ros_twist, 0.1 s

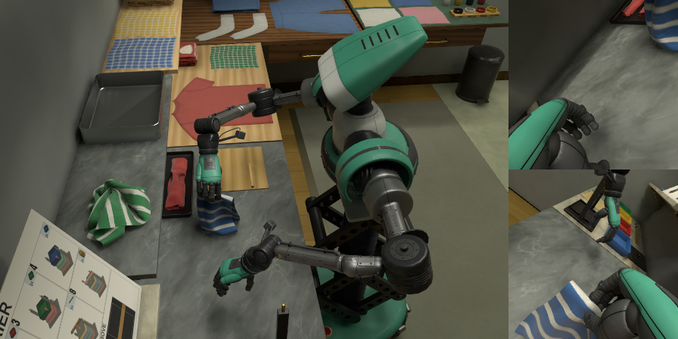R 483 22 170, 0 2 -100, 1 100 2, 1, tips 16 41 122, 21 57 124, 4 57 124, -12 54 122, -27 56 109. L 433 323 109, -8 2 -100, -95 31 8, 45, tips 15 -17 124, 21 -76 125, 4 -76 125, -13 -77 122, -28 -80 110. Base. Camera 440 1083 1210, -6 -75 -66, -100 8 0

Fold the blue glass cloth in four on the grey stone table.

right_twist: {linear: {x: -0.004, y: 0.057, z: -0.051}, angular: {x: 0.00, y: 0.00, z: 0.00}}
right_gripper: {position: 0.000}
right_thumb: {thumb_x: 0.000, thumb_y: 0.000, thumb_z: 0.000}
right_index: {index_x: 0.000, index_y: 0.000, index_z: 0.000}
right_middle: {middle_x: 0.000, middle_y: 0.000, middle_z: 0.000}
right_ring: {ring_x: 0.000, ring_y: 0.000, ring_z: 0.000}
right_little: {little_x: 0.000, little_y: 0.000, little_z: 0.000}
left_twist: {linear: {x: 0.000, y: 0.000, z: 0.000}, angular: {x: 0.00, y: 0.00, z: 0.00}}
left_gripper: {position: 0.045}
left_thumb: {thumb_x: 0.000, thumb_y: 0.000, thumb_z: 0.000}
left_index: {index_x: 0.000, index_y: 0.000, index_z: 0.000}
left_middle: {middle_x: 0.000, middle_y: 0.000, middle_z: 0.000}
left_ring: {ring_x: 0.000, ring_y: 0.000, ring_z: 0.000}
left_little: {little_x: 0.000, little_y: 0.000, little_z: 0.000}
cmd_vel: {linear: {x: 0.000, y: 0.000}, angular: {z: 0.00}}
